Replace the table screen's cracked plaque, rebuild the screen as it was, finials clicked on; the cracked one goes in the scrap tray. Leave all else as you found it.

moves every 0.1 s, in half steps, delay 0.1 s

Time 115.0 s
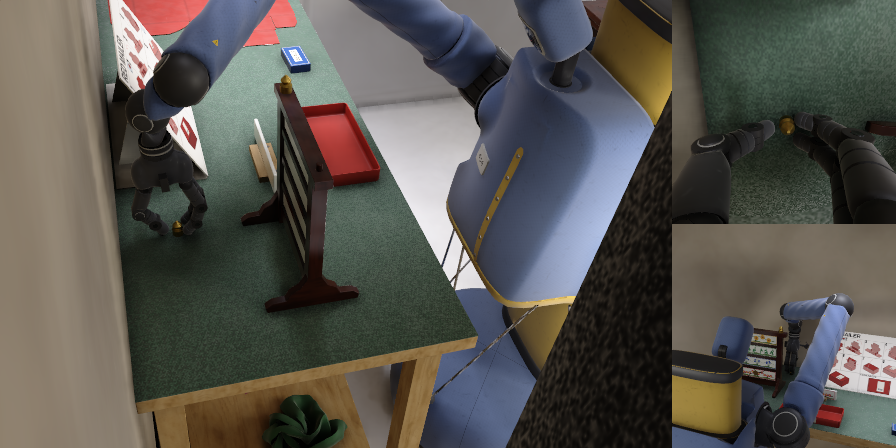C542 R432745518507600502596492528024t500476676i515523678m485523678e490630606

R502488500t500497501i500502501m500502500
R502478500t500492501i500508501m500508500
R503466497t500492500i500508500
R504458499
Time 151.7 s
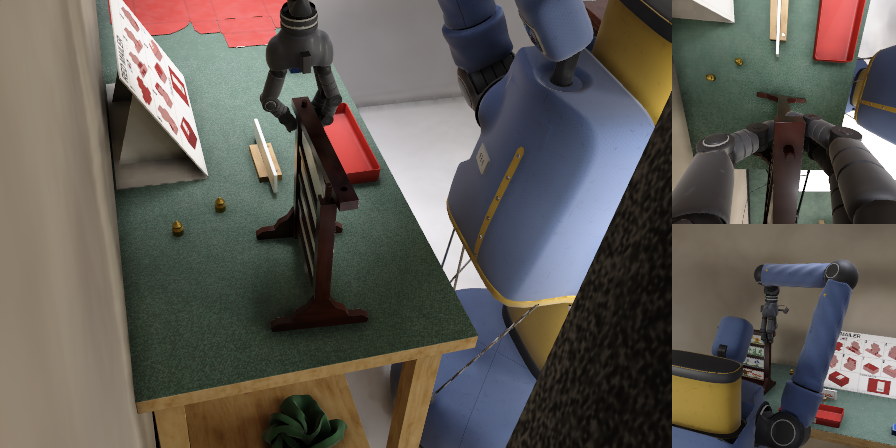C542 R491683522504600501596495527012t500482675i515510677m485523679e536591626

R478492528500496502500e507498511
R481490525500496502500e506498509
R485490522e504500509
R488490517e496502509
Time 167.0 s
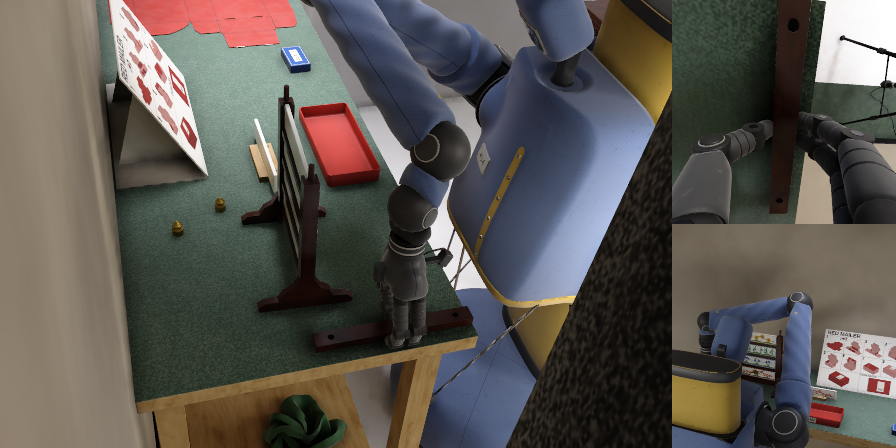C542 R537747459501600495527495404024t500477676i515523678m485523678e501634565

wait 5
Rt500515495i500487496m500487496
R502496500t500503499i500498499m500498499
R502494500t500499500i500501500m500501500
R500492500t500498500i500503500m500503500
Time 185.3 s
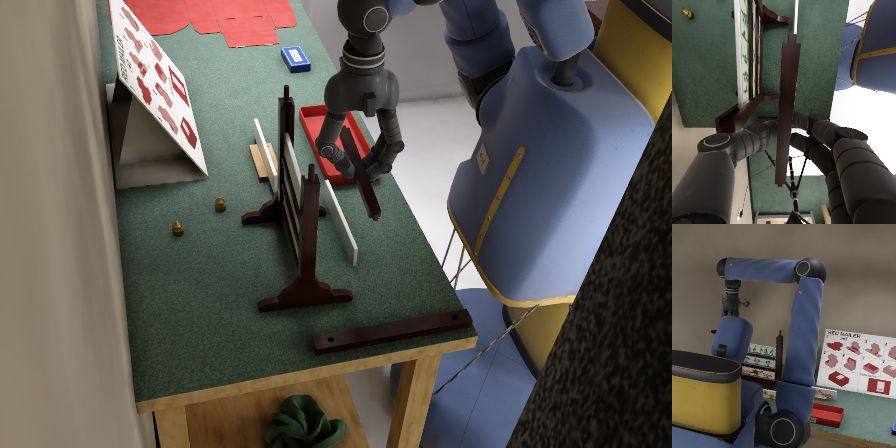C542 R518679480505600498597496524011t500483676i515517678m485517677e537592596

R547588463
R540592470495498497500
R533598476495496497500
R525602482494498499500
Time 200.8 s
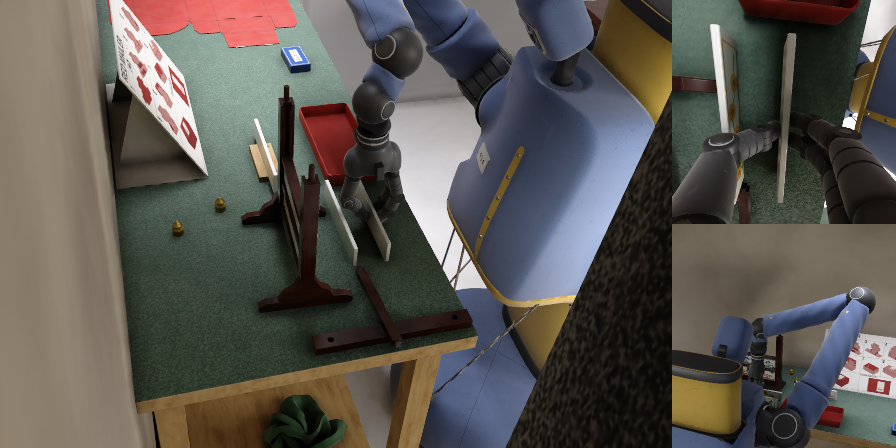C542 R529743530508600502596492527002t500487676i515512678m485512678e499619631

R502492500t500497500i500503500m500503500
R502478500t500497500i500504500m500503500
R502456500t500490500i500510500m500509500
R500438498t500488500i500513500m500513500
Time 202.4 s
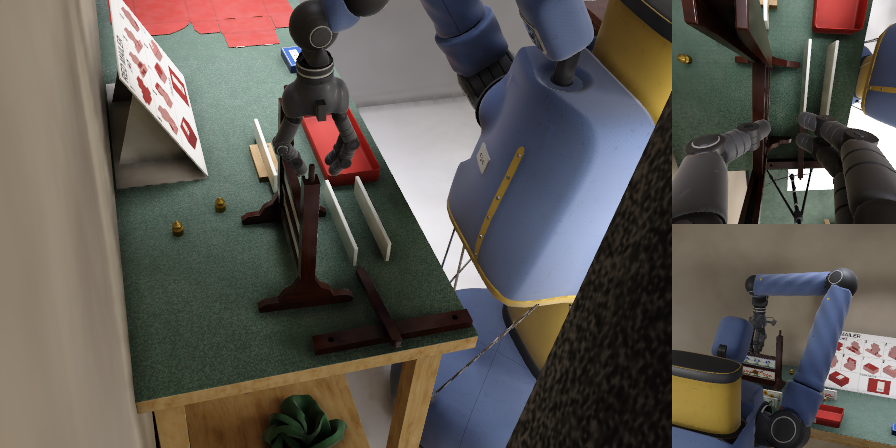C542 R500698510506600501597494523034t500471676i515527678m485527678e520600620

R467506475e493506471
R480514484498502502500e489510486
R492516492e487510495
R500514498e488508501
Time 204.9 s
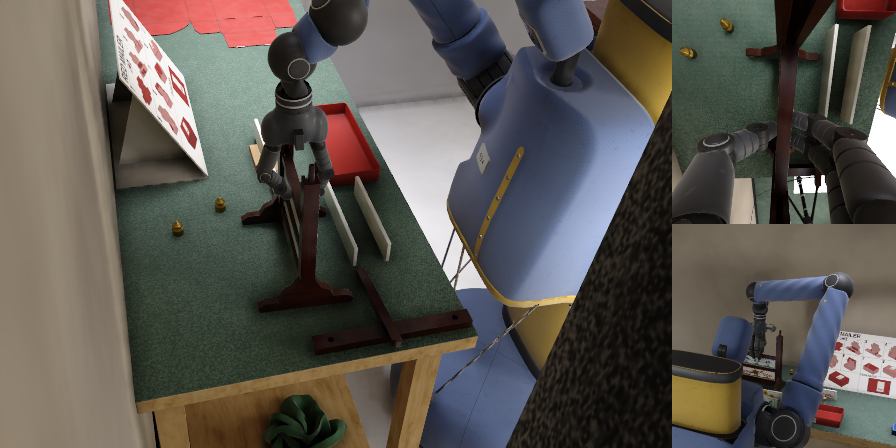C542 R491708504504600501598496521011t500482676i515516678m485516678e513605614

R503428497
R504408499e558460487
R503396497e572454481
R503396497
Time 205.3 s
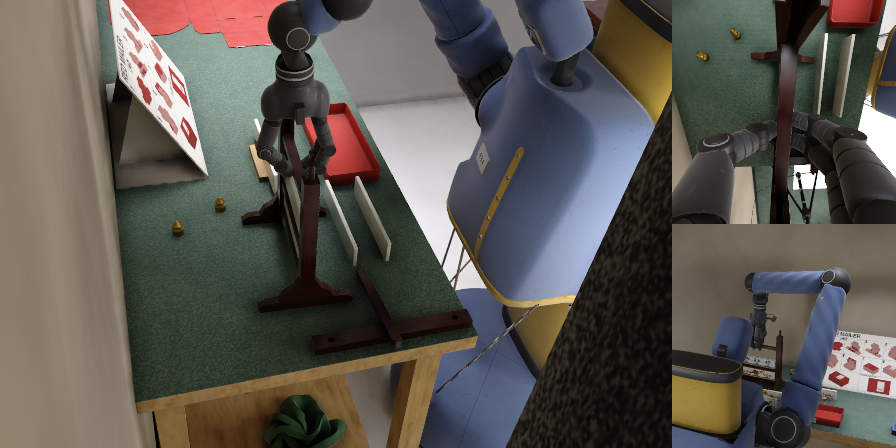C542 R491693504504600500598496521011t500482676i515516678m485516678e522599613

R503404497
R503418497e585458466
R503434497e583462467
R505450495
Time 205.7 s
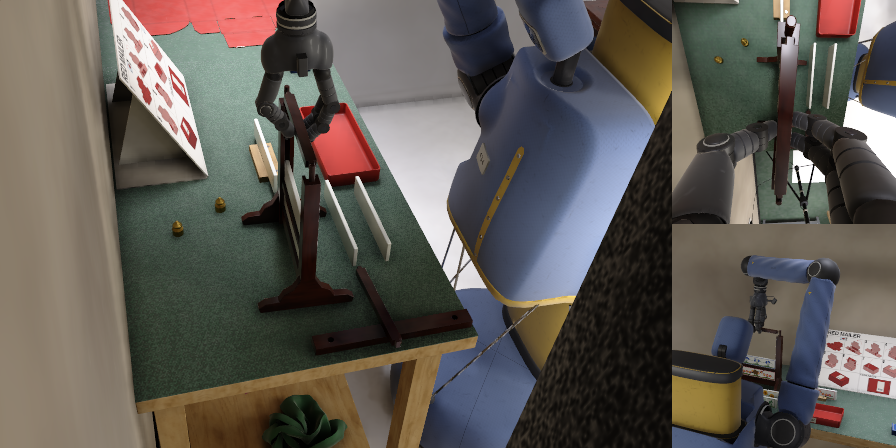C542 R491673504505600500598495521011t500482676i515516678m485516678e539590608

R508466490
R520480473
R538490452500498500500
R555506434498498500500
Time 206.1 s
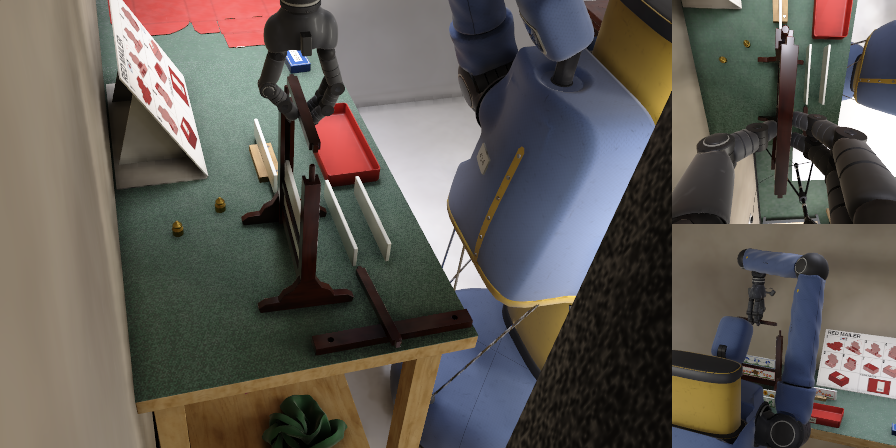C542 R493665502504600501598496521011t500482676i515516678m485516678e548586602

R567518425
R569530425498498498500
R571540426496498499500
R571550434496498499500
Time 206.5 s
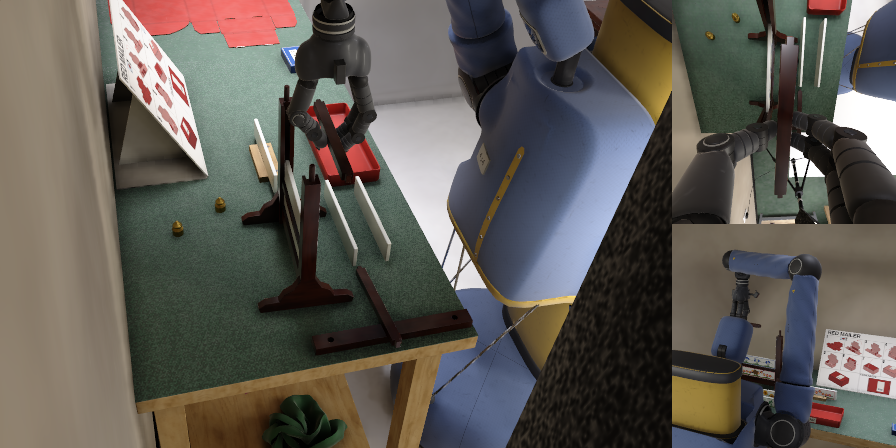C542 R507668485504600500597496523011t500482676i515516678m485516678e545589595

R571556441496498499500
R570566447495498497500
R568574456493498497500e435540484
R564582467e436542488
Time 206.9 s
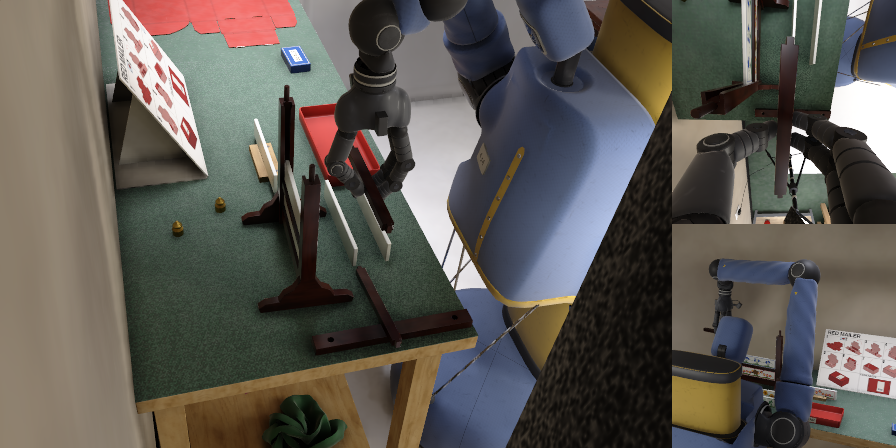C542 R522681472505600498597496524011t500482676i515516678m485516678e535595589

R561586478493498497500e433544487
R555592487
R549596497495498497500
R545598508495498497500
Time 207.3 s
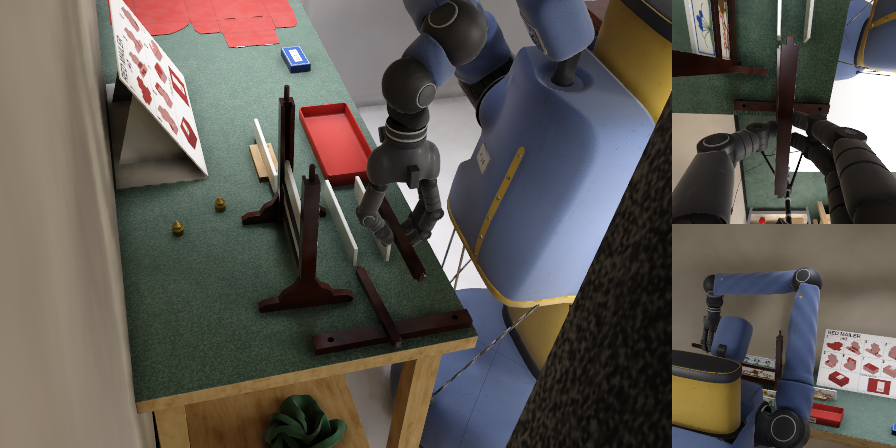C542 R535701466506600494597496526011t500482676i515516678m485516678e522604585

R539598518496498499500
R533596525496498499500e446546504
R527590529e450544507
R520578532498500498500e455540508
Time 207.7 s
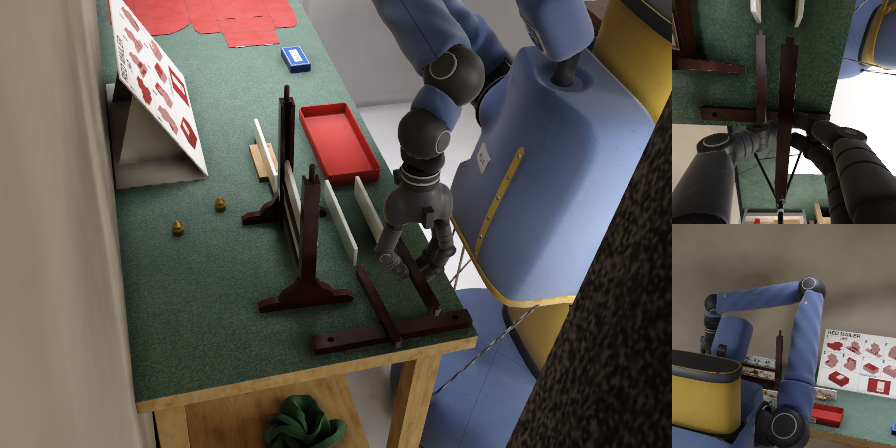C542 R543723469506599491596496527011t500482676i515516678m485516678e510614584

R513564528498500498500e461534509
R507546521
R506534515
R504524507
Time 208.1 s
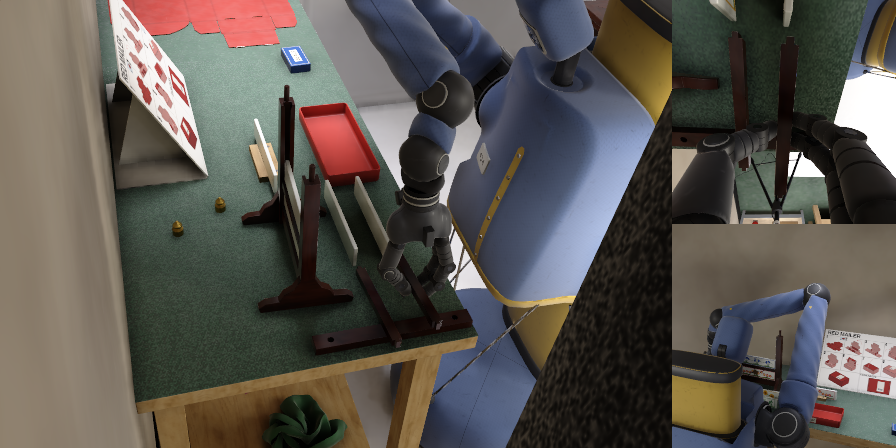C542 R546738476507599490596496527011t500482676i515516678m485516678e502622585

R502516502
R502508500
hold
hold
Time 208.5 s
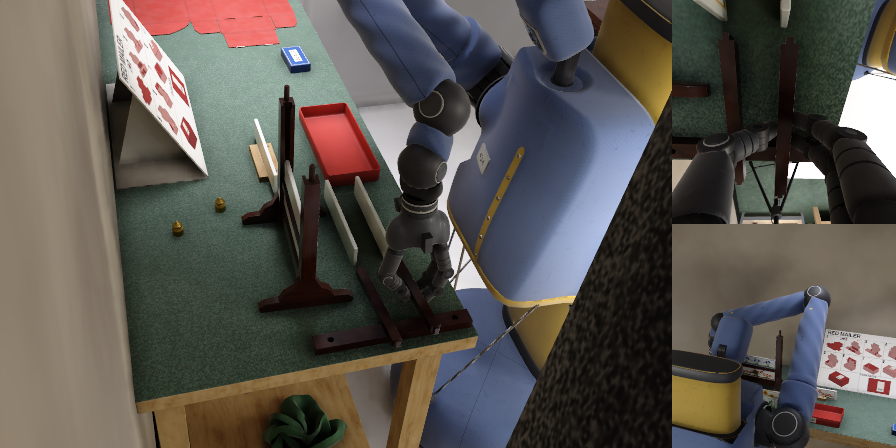C542 R546742477507599490596496527011t500482676i515516678m485516678e500624584

hold
R502500500
R500506500
R500508500
R500508500502500500500
R502508500
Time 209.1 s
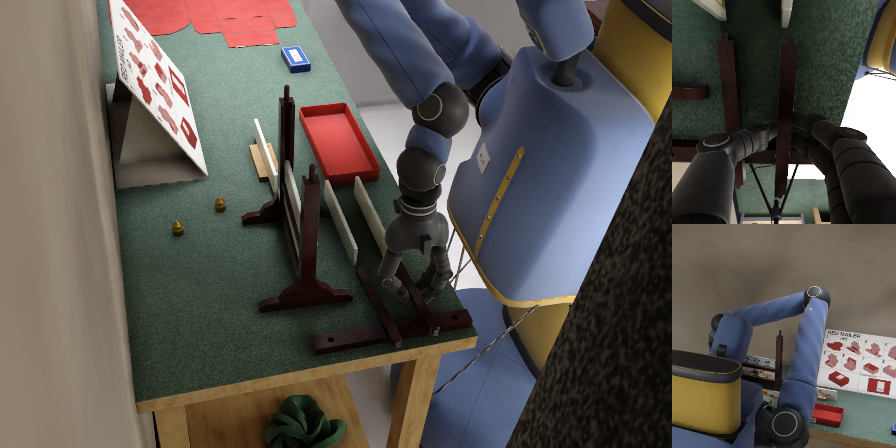C542 R546743477507599490596496527011t500482676i515516678m485516678e500625584

R502510500
R502508500
R502504500
R502502500
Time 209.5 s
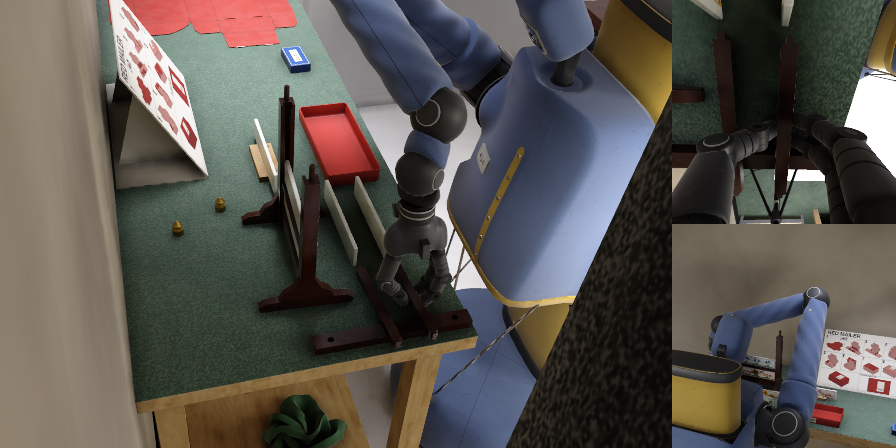C542 R546746477508599491596495527011t500482676i515516678m485516678e499626583

R502504500
R502504500
R502504500
R502498500
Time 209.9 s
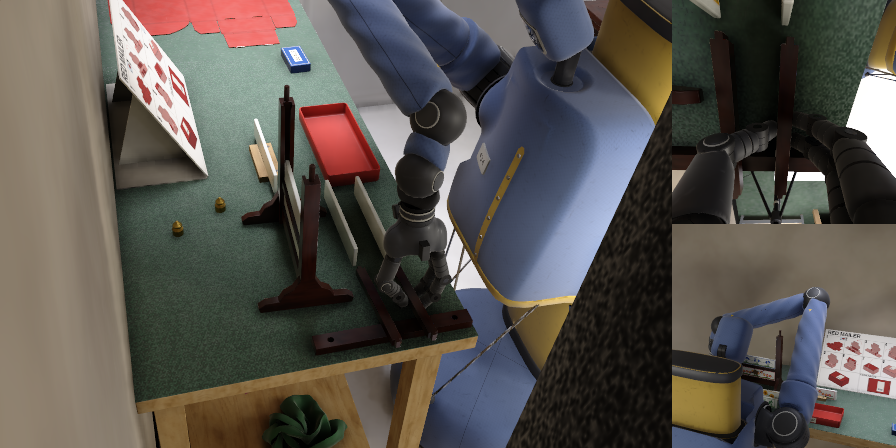C542 R546746477508599491596495527011t500482676i515516678m485516678e498626583

hold
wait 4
Rt500513495i500489496m500489496
R502496498t500499500i500499500m500499500
R502494498t500498500i500501500m500501500
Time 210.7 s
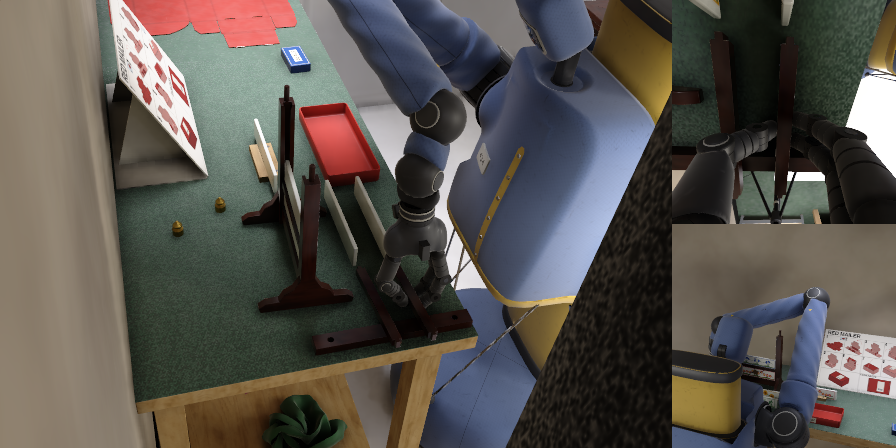C542 R546746477508599491596495527012t500482676i515516678m485516678e498626583

R502492500t500498500i500503500m500503500
R502486500t500498500i500504500m500504500
R502476500t500493500i500509500m500509500
R502460500t500492500i500509500m500509500
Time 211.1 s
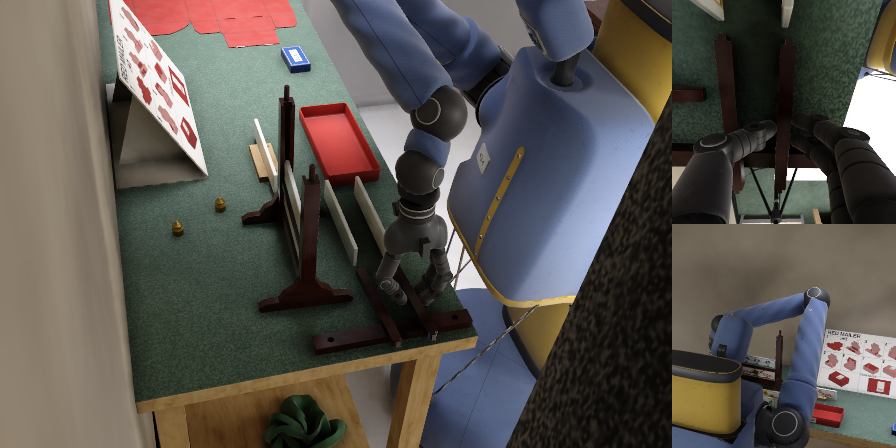C542 R546744477508599491596495527019t500478676i515520678m485520678e499626583

R497442503t500494500
R482428510502502502500m500503500
R467420518504502501500e526460543
R452420523504502501500e526460551
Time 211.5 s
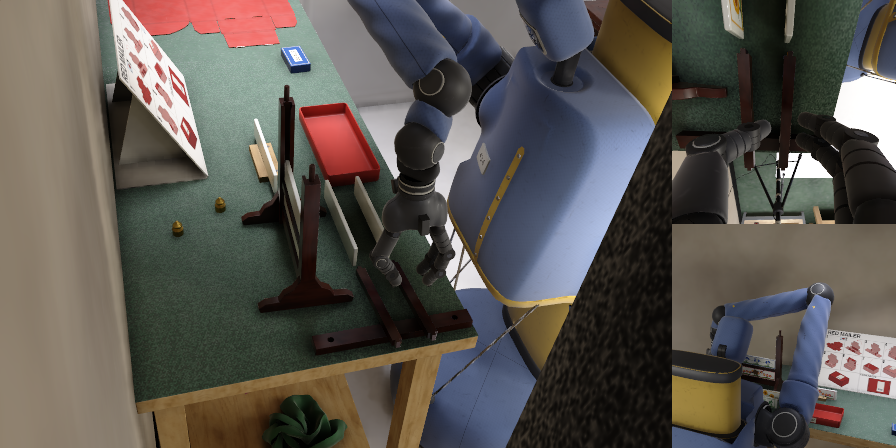C542 R543731479507599491596495526034t500471676i515527678m485527678e502620589

R441426528506502501500e522466550
R431434532506502501500e519470547
R428442533506502501500e520472545
R424448536506502501500e521474538
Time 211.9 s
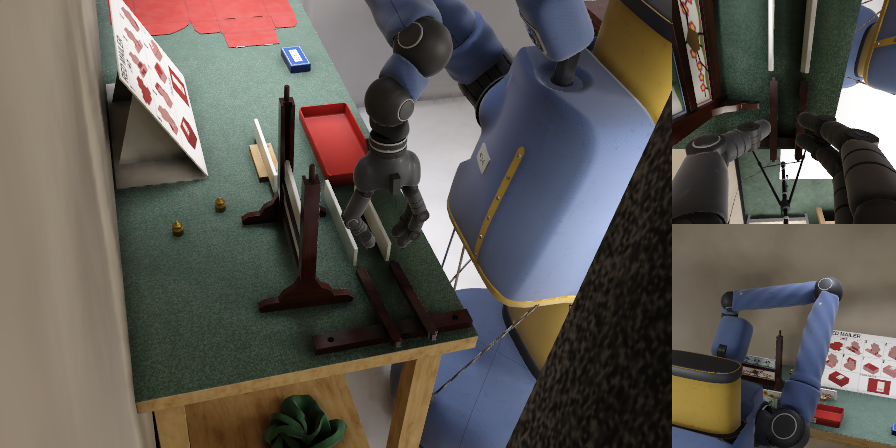C542 R529715486507600494597494525034t500471676i515528678m485527678e507612600

R422452536506502501500e524476532
R418458537507502503500e523478528
R418464535505502503500e523480519
R422470534505502503500
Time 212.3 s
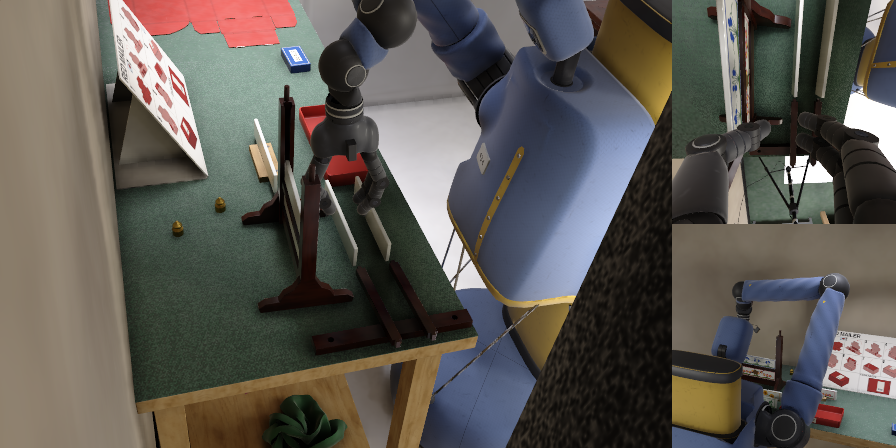C542 R511705495507600498597493524034t500471676i515528678m485527678e512607609

R428476533505502503500
R438486526
R453494519502500502500
R470504513
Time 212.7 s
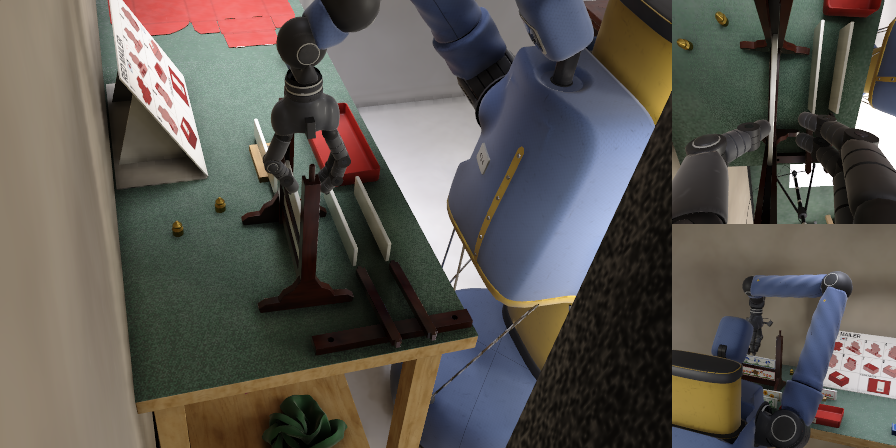C542 R495701502507600500597493522034t500471676i515528678m485527678e515605613

R481510508502502502500
R492512502
R500512498
hold
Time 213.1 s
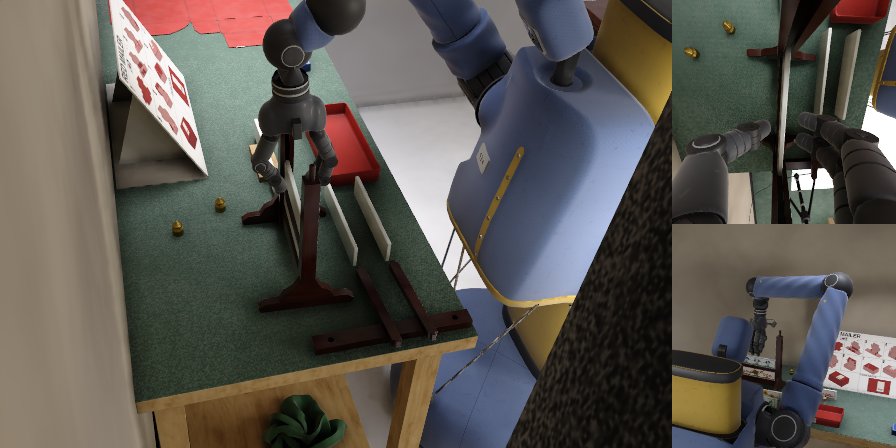C542 R491703504507600501597493522034t500471676i515528678m485527678e513605613

R504500499
hold
hold
hold
R503510497t500505500i500495500m500495500
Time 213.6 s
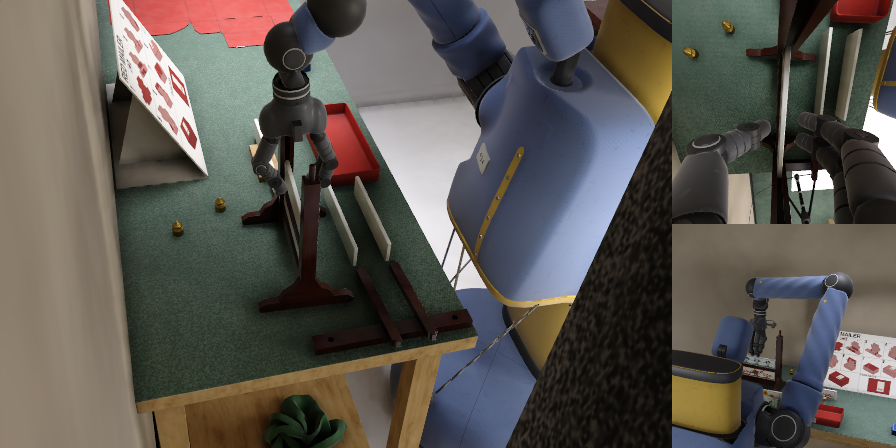C542 R491704504507600501597493522034t500471676i515528678m485527678e513606613

R505522497
R504534499t500505500i500495500m500495500
R504538499502500500500t500505500i500495500m500495500e483514496
R504530499t500505500i500495500m500495500
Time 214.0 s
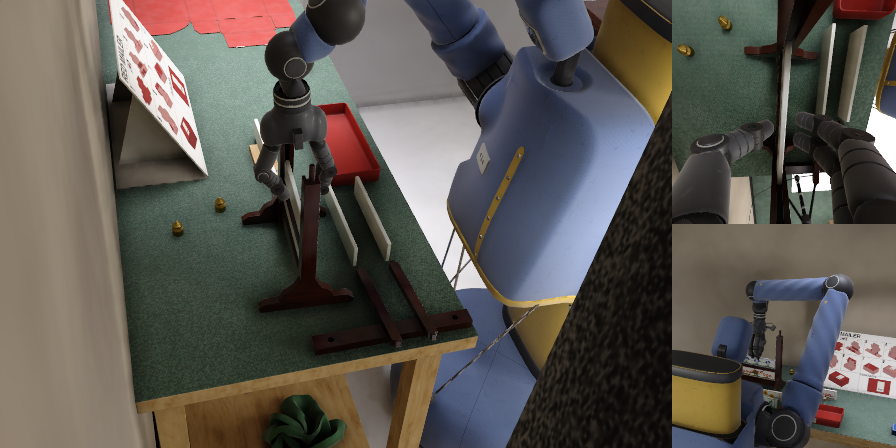C542 R492709503507600501597493522025t500476676i515523678m485523678e510608613

R503518497t500505500i500495500m500495500
R502508500t500505500i500495500m500495500
R502502500t500505500i500495500m500495500
Rt500505500i500495500m500495500
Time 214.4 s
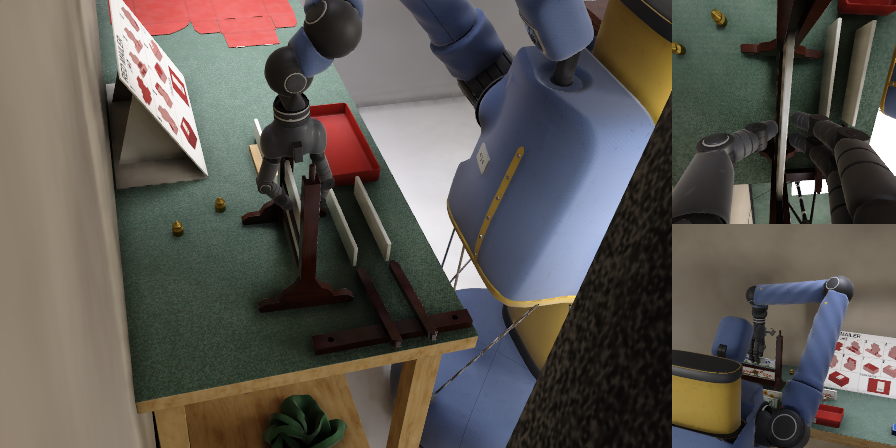C542 R492714503507600502597493522014t500481676i515518678m485518678e508610612

Rt500505500i500495500m500495500
Rt500499500i500495500m500495500
Rt500499500i500495500m500495500
Rt500506498i500496499m500496499
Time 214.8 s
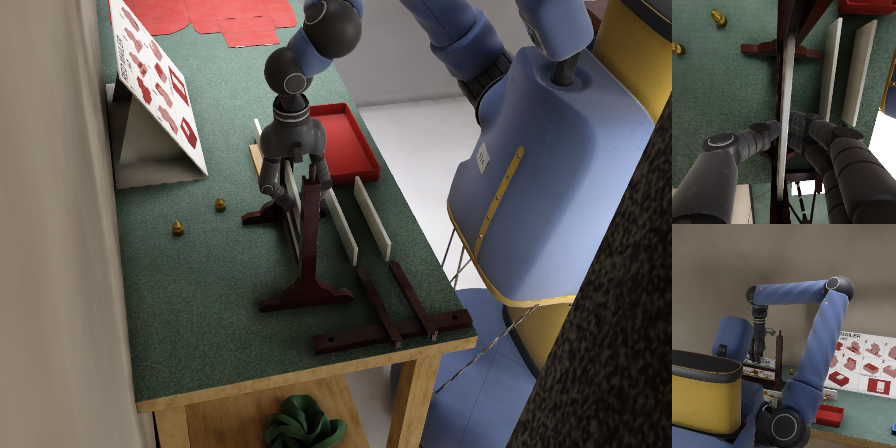C542 R492714503507600502597493522005t500485677i515513678m485513679e508610612

Rt500517493i500491495m500491495
Rt500527487i500484492m500484492
Rt500527485i500481490m500481490
Rm500480491
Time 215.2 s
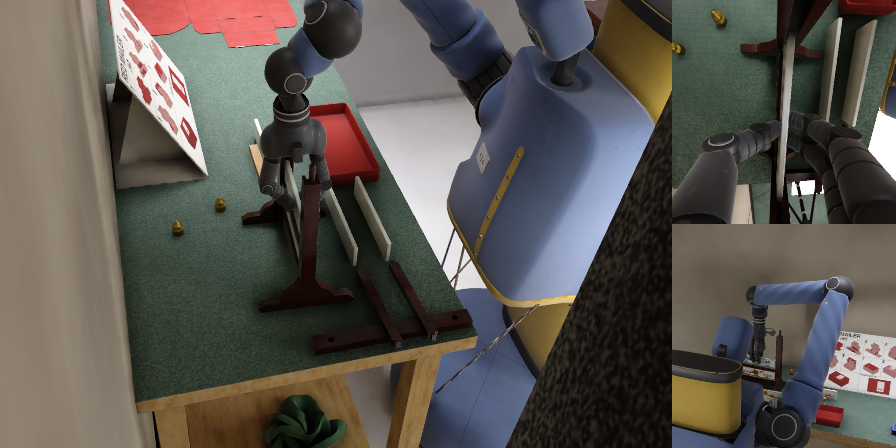C542 R492714503507600502597493522002t500486676i515511678m485511678e508610612

Rt500525487
R504494499i500481491
R504486499
R504472499
R504450499
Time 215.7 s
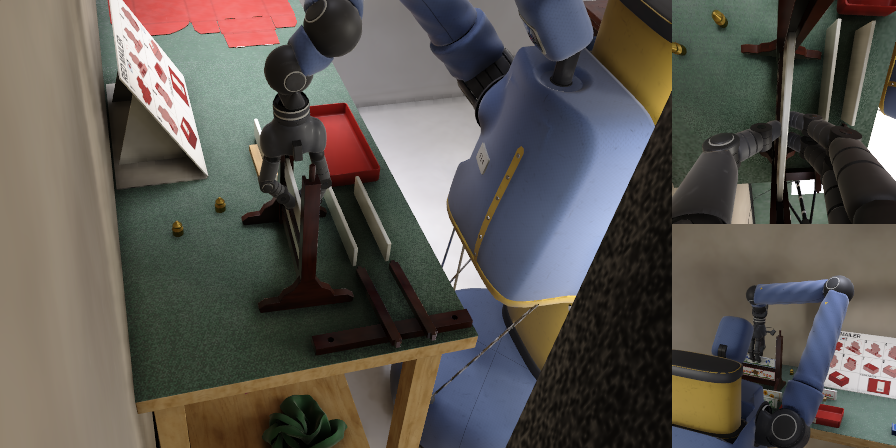C542 R492713503507600502597493522001t500487676i515511678m485511678e509609612

R503428497
R503406497
R504394499e567452487
R503388497e578448480
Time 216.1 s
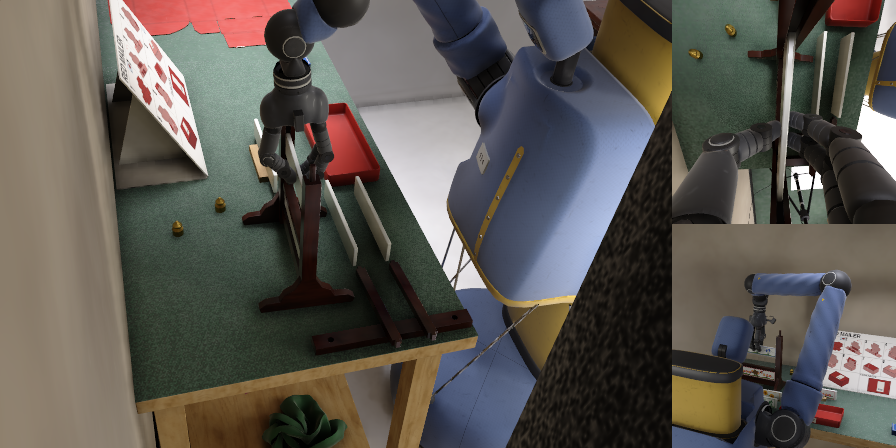C542 R492696503507600501597493522002t500487676i515511678m485511678e516603612

R503388497e586450472
R503394497e605444464
R503400497e609448456
R503412497e592464454
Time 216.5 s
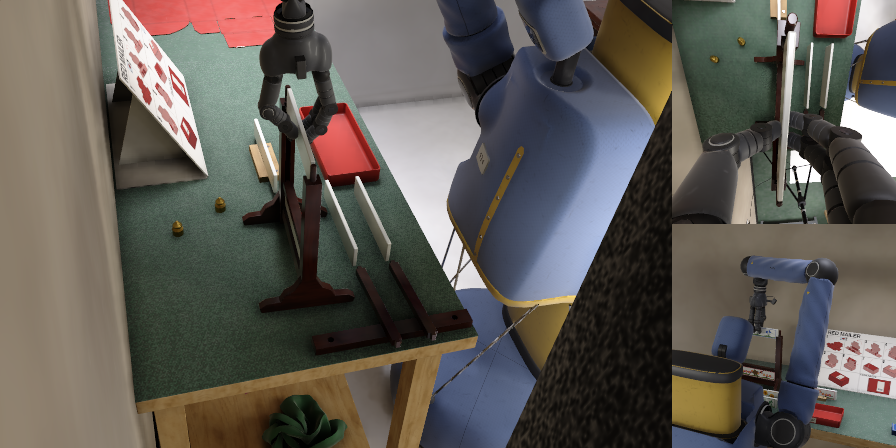C542 R492672503507600501597493522001t500487676i515511678m485511678e536591607

R502430500e574476456
R506450501e563482469
R515470503e549484491
R531494511e519492520
